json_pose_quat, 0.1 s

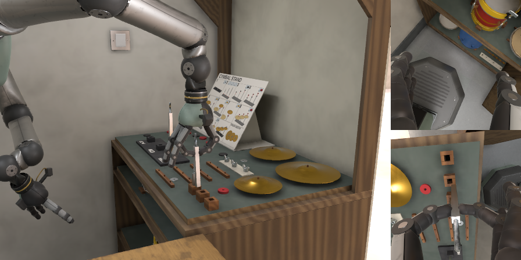R 507 -465 945, -1 0 -100, -99 17 1, 6, tips 0 -14 128, 23 78 145, 0 10 130, -23 78 145. L 209 -81 699, 53 15 -83, 37 -93 6, 126, tips 0 76 145, 23 -74 147, 0 -74 147, -23 -74 147. Base. Camera -20 -1272 1254, 53 81 -24, 84 -55 -1
{"right": {"position": [0.507, -0.465, 0.945], "rotation": [0.003, 0.645, -0.764, -0.001], "gripper": 0.006, "thumb": [0.000, -0.014, 0.128], "index": [0.023, 0.078, 0.145], "middle": [0.000, 0.010, 0.130], "ring": [-0.023, 0.078, 0.145]}, "left": {"position": [0.209, -0.081, 0.699], "rotation": [0.024, -0.938, -0.188, -0.289], "gripper": 0.126, "thumb": [0.000, 0.076, 0.145], "index": [0.023, -0.074, 0.147], "middle": [0.000, -0.074, 0.147], "ring": [-0.023, -0.074, 0.147]}, "base": [0.000, 0.000, 0.000]}

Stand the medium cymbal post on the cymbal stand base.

{"right": {"position": [0.476, -0.430, 0.957], "rotation": [0.003, 0.645, -0.764, -0.002], "gripper": 0.000, "thumb": [0.000, -0.001, 0.120], "middle": [0.000, -0.011, 0.116]}, "left": {"position": [0.208, -0.080, 0.700], "rotation": [0.023, -0.938, -0.188, -0.290]}}
